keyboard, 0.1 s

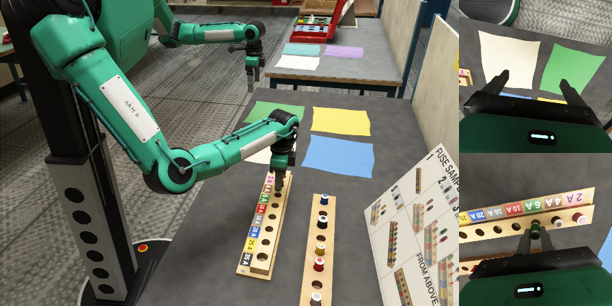R 137 671 870, 0 100 0, 26 0 96, 21. L 85 534 1358, 1 100 0, 27 0 96, 110. Base. Camera 1555, -1 54 84, 100 3 0

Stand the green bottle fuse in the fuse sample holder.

R> f2 x5
